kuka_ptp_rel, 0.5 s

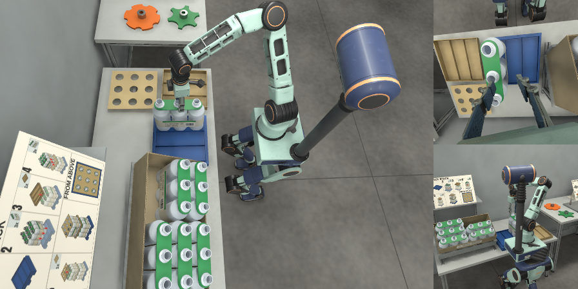R joints 74 38 84 112 -45 68 16, 451 -101 945, 5 -6 -100, -18 98 -7, 55. Torso joints 267. Base. Camera 411 549 1941, -10 -40 -91, -99 6 9

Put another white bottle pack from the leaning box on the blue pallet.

PTP_REL {A1 0.01, A2 -5.10, A3 11.62, A4 10.39, A5 -2.32, A6 -5.15, A7 -1.60}
